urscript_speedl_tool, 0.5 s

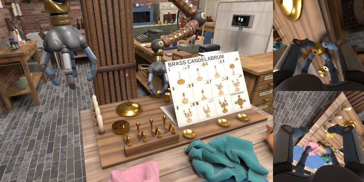R -236 225 580, 0 100 1, 96 0 28, 91, tips 0 -56 179, 56 0 179, 0 55 179, -55 0 179. L 108 469 930, -4 86 -51, -66 36 65, 42, tips 0 30 178, 31 0 178, 0 -31 178, -31 0 178. Base. Camera 515, -2 44 90, 100 4 0

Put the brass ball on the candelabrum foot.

speedl(in_tool([0.000, 0.000, 0.000, 0.00, 0.00, 0.00]), a=5) # right
rq_move(135) # right
set_thumb([0.000, 0.000, 0.000]) # right
set_index([0.000, 0.000, 0.000]) # right
set_middle([0.000, 0.000, 0.000]) # right
set_ring([0.000, 0.000, 0.000]) # right
speedl(in_tool([0.028, -0.022, -0.054, 0.00, 0.00, 0.00]), a=5) # left
rq_move(220) # left
set_thumb([0.000, 0.000, 0.000]) # left
set_index([0.000, 0.000, 0.000]) # left
set_middle([0.000, 0.000, 0.000]) # left
set_ring([0.000, 0.000, 0.000]) # left
set_base([0.000, 0.000, 0.000])
